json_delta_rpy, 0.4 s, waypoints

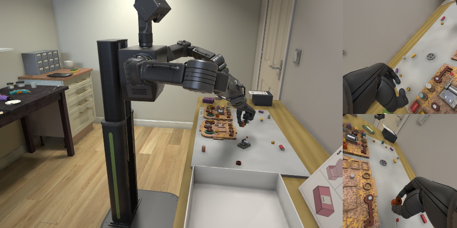R 512 -70 901, 1 0 -100, 77 63 1, 5, tips 13 26 104, 14 51 106, 6 37 54, -8 33 48, -18 34 43. L 480 282 949, 0 -1 -100, -99 17 0, 6, tips 15 -26 90, 15 -53 91, 5 -36 62, -9 -34 55, -19 -34 49. Base. Camera 348 -1101 1314, -15 93 -35, 99 16 0

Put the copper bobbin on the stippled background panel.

{"right": {"position": {"x": -94.8, "y": -13.4, "z": -11.5}, "rotation": {"roll": -0.2, "pitch": 0.5, "yaw": 6.1}, "grip": 0.00, "thumb": {"thumb_x": 2.0, "thumb_y": 12.0, "thumb_z": -3.0}, "index": {"index_x": 0.9, "index_y": -11.6, "index_z": -4.0}, "middle": {"middle_x": 0.0, "middle_y": 0.7, "middle_z": -0.6}, "ring": {"ring_x": -1.0, "ring_y": 1.6, "ring_z": -1.5}, "little": {"little_x": 0.4, "little_y": -0.1, "little_z": 0.0}}, "left": {"position": {"x": 0.0, "y": -0.2, "z": 0.4}, "rotation": {"roll": 0.1, "pitch": 0.0, "yaw": 0.0}, "grip": 0.07, "thumb": {"thumb_x": 0.2, "thumb_y": 0.2, "thumb_z": -0.1}, "index": {"index_x": -0.1, "index_y": 0.1, "index_z": -0.1}, "middle": {"middle_x": 0.0, "middle_y": -0.2, "middle_z": -0.1}, "ring": {"ring_x": 0.0, "ring_y": 0.0, "ring_z": 0.1}, "little": {"little_x": 0.7, "little_y": 0.2, "little_z": -0.6}}}
